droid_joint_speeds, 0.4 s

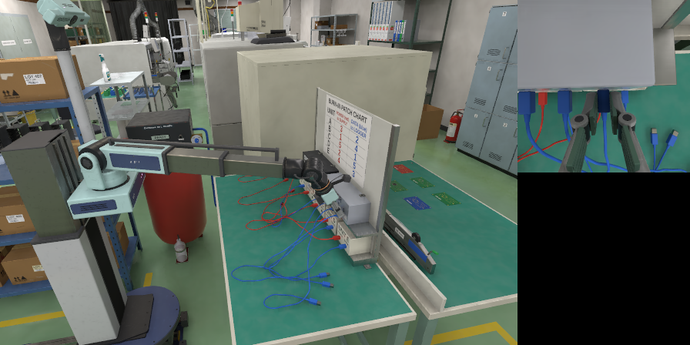R joints 23 89 204 204 13 -61 -27, 963 -336 189, 50 0 -87, 2 -100 1, 14. Torso joints 715. Base. Camera 504 -1264 861, 14 89 -44, 98 -18 -4

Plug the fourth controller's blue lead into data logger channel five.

[0.00, 0.00, 0.000, 0.000, 0.00, -0.02, -0.01, 0.75, 0.000, 0.000, 0.000, 0.000]
